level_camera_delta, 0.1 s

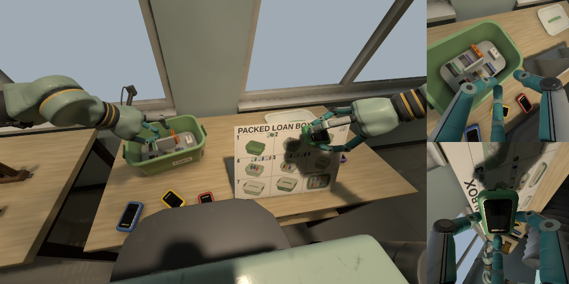R 298 299 293, -53 79 31, -34 15 -93, 57, tips 0 -39 146, 36 21 146, -25 14 144. L -191 347 346, 38 80 46, 85 -50 15, 23, tips 0 39 147, 8 -5 147, -9 -5 147. Base. Head -9 49. Camera 1392, 0 75 66, 100 0 0

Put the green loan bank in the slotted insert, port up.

R434476502521459489485t501514496i485481493m500500500 L472455467479516491501t500500499i500500500m500500501 B500500500
